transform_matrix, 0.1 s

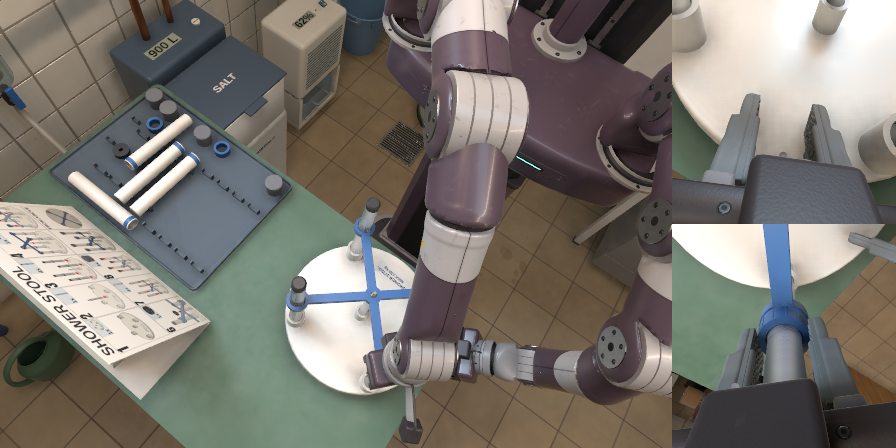R 480 95 205, 0 0 -100, -74 67 0, 37. L 363 132 46, 30 -79 -53, -93 -36 0, 36. Base. Camera 648 16 968, -39 -18 -90, -60 79 10
right matrix: -0.668 -0.744 0.001 0.480 -0.744 0.668 -0.001 0.095 0.000 -0.001 -1.000 0.205; gripper: 0.037
left matrix: 0.192 -0.933 0.305 0.363 -0.496 -0.360 -0.790 0.132 0.847 0.000 -0.532 0.046; gripper: 0.036
base: 0.000 0.000 0.000

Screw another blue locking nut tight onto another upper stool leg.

right matrix: -0.678 -0.735 0.000 0.481 -0.735 0.678 -0.002 0.095 0.002 -0.001 -1.000 0.203; gripper: 0.027
left matrix: 0.199 -0.933 0.300 0.362 -0.507 -0.360 -0.783 0.131 0.838 0.004 -0.545 0.042
